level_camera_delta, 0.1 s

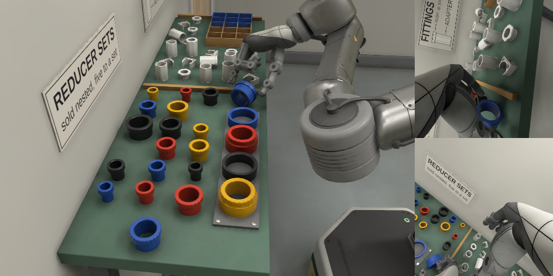R 88 154 785, 0 100 0, -100 0 2, 104, tips 9 -10 133, 25 112 135, 7 113 135, -11 113 131. L 92 426 756, -40 80 -45, 77 3 -64, 43, tips 12 -10 134, 16 -91 135, 7 -47 80, -11 -44 71. Camera 469, 0 61 79, 100 0 0

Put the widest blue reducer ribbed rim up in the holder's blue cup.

R500500500 L498503498499498498501t500500500i500500500m500500500r500500500
